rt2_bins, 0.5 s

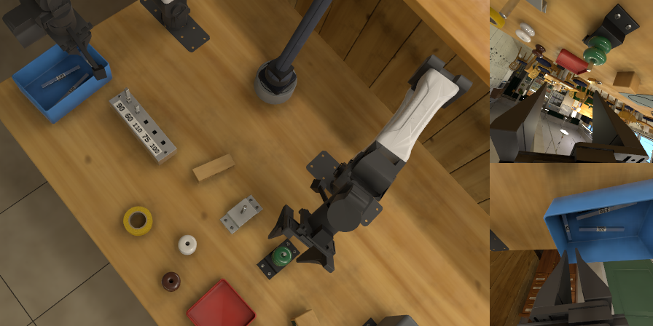R 315 -322 101, -10 -26 -96, 99 2 -11, 14. L 292 299 120, 79 -2 -61, -18 94 -27, 75. Camera 561 275 1150, -30 -15 -94, -71 69 12

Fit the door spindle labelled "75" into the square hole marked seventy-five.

0 123 126 101 127 153 127 208 128 128 128 128 128 128 0
